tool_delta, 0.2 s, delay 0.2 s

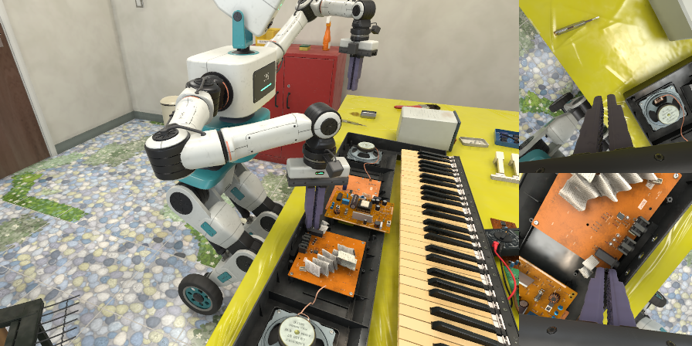R 126 479 595, 1 100 1, -100 1 -4, 6. L 353 309 1198, 0 100 0, 69 0 -72, 8. Base. Camera 516, 0 50 87, 100 0 0

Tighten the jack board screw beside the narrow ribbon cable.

R500498501500500530501 L500500500500500500501 B500500500
